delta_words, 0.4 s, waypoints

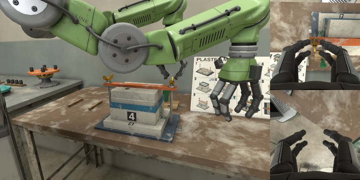R 264 202 421, -1 100 0, 97 1 25, 48, tips 18 -32 147, 18 32 147, -18 31 147, -18 -31 147. L 139 138 643, 2 100 3, -93 0 37, 24, tips 19 20 147, 18 -20 147, -18 -20 146, -18 20 147. Base. Camera 371, -1 29 96, 100 4 0

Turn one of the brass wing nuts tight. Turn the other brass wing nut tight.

R left 18 up 21 away 45 ccw 28 open 1t500500500i500500500m500500500r500500500 L left 47 up 8 away 32 cw 6 open 24t500512500i500489500m500488500r500512500 B500500500
